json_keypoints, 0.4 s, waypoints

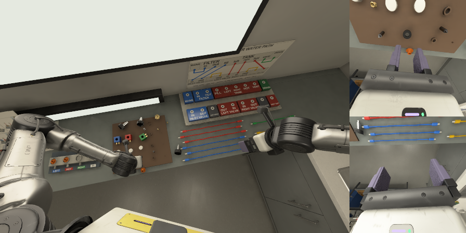R 370 -268 331, 7 5 -100, 52 -85 -1, 94. L 200 220 100, 9 4 -100, 34 -94 -1, 32. Base. Head 12 69. Camera 215 12 837, 36 8 -93, 21 -98 0
{"right": {"points": [361.9, -274.8, 450.7, 340.0, -219.8, 331.8, 399.5, -317.0, 330.5]}, "left": {"points": [189.7, 215.3, 219.3, 208.9, 195.7, 99.6, 191.2, 244.6, 100.1]}, "base": [0.0, 0.0, 0.000], "head": [0.211, 1.199]}

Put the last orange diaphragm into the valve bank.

{"right": {"points": [361.7, -275.3, 450.9, 339.8, -220.2, 332.0, 399.4, -317.4, 330.7]}, "left": {"points": [102.7, 160.9, 158.9, 156.8, 159.2, 49.0, 139.8, 205.1, 50.9]}, "base": [0.1, 0.0, 0.000]}
